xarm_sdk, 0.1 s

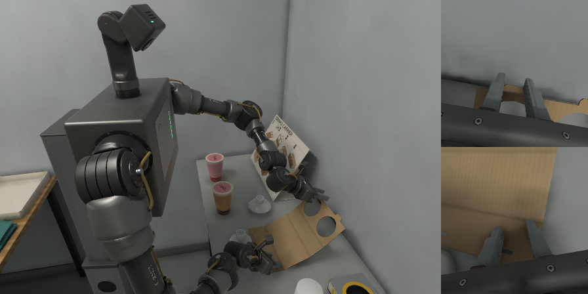R 456 -25 17, 63 41 -66, 55 -84 0, 36. L 674 146 168, 88 12 -47, 14 -99 1, 29. Base. Camera 290 -719 863, -1 88 -47, 100 -1 -4
right.set_servo_cartesian([456.3, -25.4, 17.0, -180.0, -48.6, 33.2])
right.set_gripper_position(277)
left.set_servo_cartesian([673.9, 145.7, 167.9, 179.3, -62.0, 8.6])
left.set_gripper_position(223)
base.move(0.0, 0.0, 0.0)

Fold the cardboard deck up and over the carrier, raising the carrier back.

right.set_servo_cartesian([456.0, -26.5, 10.0, -180.0, -47.6, 33.3])
left.set_servo_cartesian([700.9, 149.4, 127.8, 179.9, -58.2, 8.1])
left.set_gripper_position(0)
